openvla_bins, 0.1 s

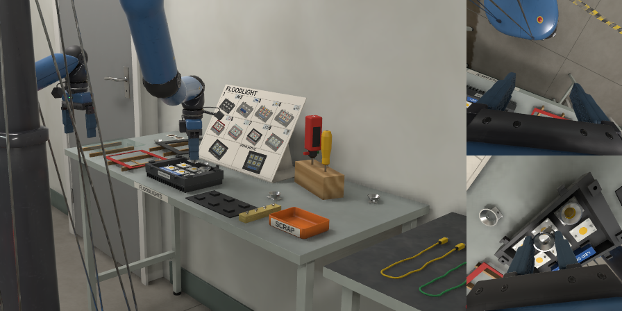R -130 -4 1873, 0 97 26, 17 26 -95, 36. L -472 -75 1743, 0 97 26, -82 -15 56, 94. Base. Camera 557, 0 -97 -26

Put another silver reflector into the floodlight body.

128 130 128 128 128 127 74 128 128 128 128 128 128 255 128 128 128
